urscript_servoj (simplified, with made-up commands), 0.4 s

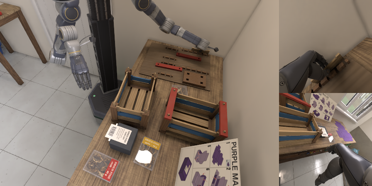R joints 83 28 -76 139 26 -103 18, 357 -234 194, 0 0 -100, 100 0 0, 96, tips 15 -12 123, 21 106 124, 4 106 125, -13 107 122, -28 104 102. L joints 82 50 -68 53 -10 -92 99, 240 729 43, -26 22 -94, 59 -73 -34, 3, tips 16 -39 124, 21 -59 125, 4 -56 125, -12 -53 122, -28 -55 109. Torso joints 576. Base. Camera 986 -271 826, -53 32 -78, 44 90 6
right: servoj([1.4417, 0.4835, -1.3349, 2.4323, 0.4622, -1.8056, 0.3132])
right: rq_move(0)
right: set_thumb([0.015, -0.012, 0.123])
right: set_index([0.021, 0.106, 0.124])
right: set_middle([0.004, 0.106, 0.125])
right: set_ring([-0.013, 0.107, 0.122])
right: set_little([-0.028, 0.104, 0.102])
left: servoj([1.4365, 0.8695, -1.1882, 0.9214, -0.1739, -1.6004, 1.7219])
left: rq_move(247)
left: set_thumb([0.016, -0.039, 0.124])
left: set_index([0.021, -0.059, 0.125])
left: set_middle([0.004, -0.056, 0.125])
left: set_ring([-0.012, -0.053, 0.122])
left: set_little([-0.028, -0.055, 0.109])
set_torso([0.576])
set_base([0.000, 0.000, 0.0000])

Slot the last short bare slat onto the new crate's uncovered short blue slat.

right: servoj([1.4434, 0.4827, -1.3359, 2.4323, 0.4620, -1.8051, 0.3121])
left: servoj([1.4443, 0.8735, -1.1858, 0.9453, -0.1743, -1.6179, 1.7094])
left: rq_move(255)
left: set_thumb([0.016, -0.054, 0.118])
left: set_index([0.021, -0.051, 0.122])
left: set_middle([0.004, -0.051, 0.123])
left: set_ring([-0.012, -0.050, 0.121])
